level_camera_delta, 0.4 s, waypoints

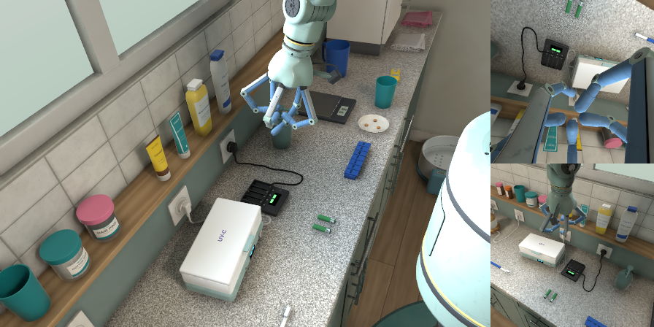R 12 548 708, -27 96 -2, -84 -25 -48, 9, tips 0 0 192, 15 -5 133, 9 13 133, -9 13 133, -15 -5 133. Camera 857, -7 67 74, 100 10 0

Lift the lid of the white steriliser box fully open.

R490613393491544521501t500500500i500500501m500500500r500500500l500500501
